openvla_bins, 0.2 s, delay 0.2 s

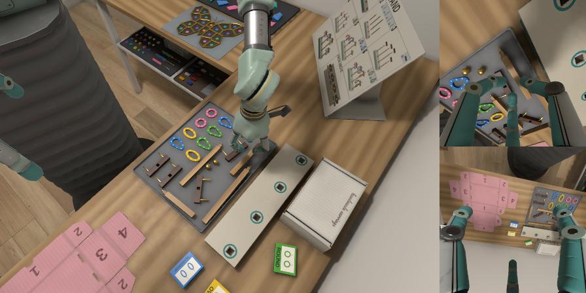R -281 -7 312, 3 52 86, 87 -44 23, 142, tips 0 -82 147, 71 41 147, -71 41 147. L 82 -3 729, 4 52 86, 74 56 -37, 28, tips 0 22 146, 19 -11 147, -19 -11 147. Base. Camera 690, -3 -52 -86

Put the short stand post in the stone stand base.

128 128 128 128 128 128 255 128 128 128 128 128 128 128 128 128 128 134 138 128 128 128 50 128 128 128 128 128 128 128 128 128 128 128 128
